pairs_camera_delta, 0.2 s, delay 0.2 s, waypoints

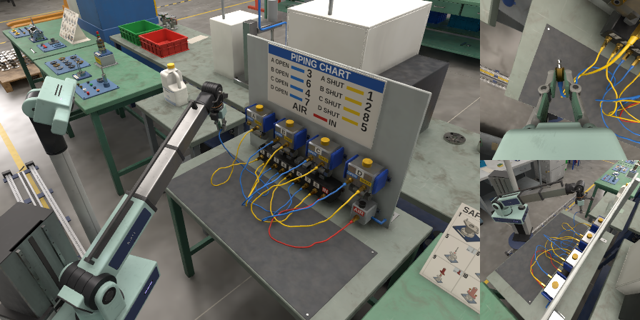R -88 -157 1656, 14 61 78, 93 18 -31, 15. Base. Camera 1125, -4 -79 -61

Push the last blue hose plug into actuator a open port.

position x=+48 y=-7 z=+5 rotation rx=+1.0 ry=+16.1 rz=+12.3 grip=-15 | base forward=+0 left=+0 turn_left=+0.0
